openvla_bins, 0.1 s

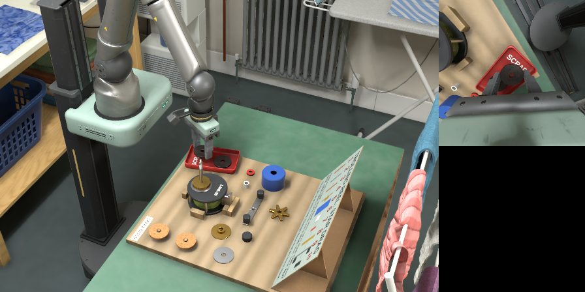R -49 8 1721, 1 76 65, -57 -53 63, 51. Camera 1190, -1 -76 -65

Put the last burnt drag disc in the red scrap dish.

128 131 132 128 128 128 109
